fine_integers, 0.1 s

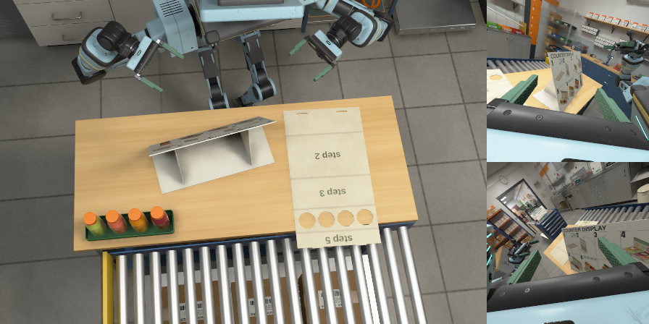R 350 -340 378, 74 63 -24, 54 -77 -33, 110. L 417 100 271, 36 -93 -8, -92 -37 11, 110. Base. Camera 1255 -471 1897, -34 15 -93, 36 93 2
35000,-33991,37820,-20470,-3618,-14089,11000,41675,9976,27052,15783,-9608,13542,11000,0,0,0

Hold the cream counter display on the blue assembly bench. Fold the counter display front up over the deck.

35071,-33902,37824,-20483,-3624,-14083,11000,41740,10058,27019,15780,-9594,13537,11000,534,2341,-505
